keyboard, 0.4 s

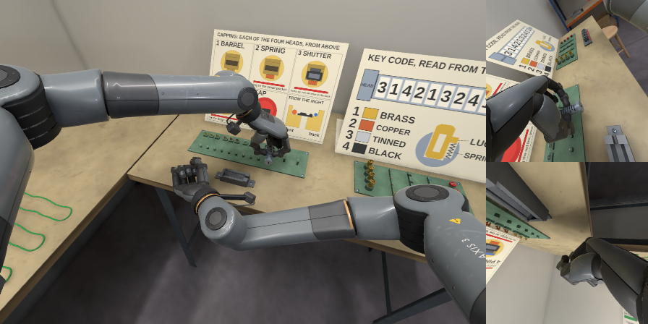R -142 405 415, -29 -45 84, -59 78 22, 0, tips 38 63 102, 25 42 64, 6 40 65, -13 37 59. L 75 443 455, 0 100 1, -100 0 -7, 4, tips 17 -31 108, 25 -58 109, 6 -45 63, -14 -42 57. Base. Head 6 46. Camera 1323, 0 72 69, 100 0 0

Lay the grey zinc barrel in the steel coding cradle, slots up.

L> a25 s11 e28 x4
